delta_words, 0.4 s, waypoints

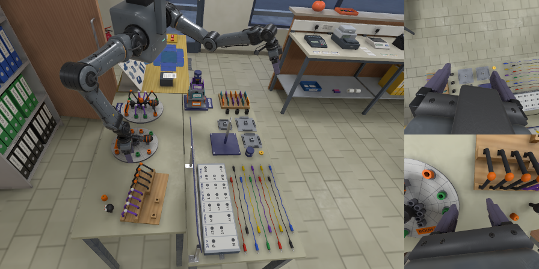R -320 1009 745, 10 99 -11, 16 -12 -98, 66. L 490 613 1147, 50 87 -6, -21 5 -98, 94. Base. Camera 1133, 6 73 68, 100 -8 0

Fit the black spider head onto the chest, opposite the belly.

R left 30 down 7 near 140 tipnear 3 ccw 3 tipleft 4 L right 0 B500500500
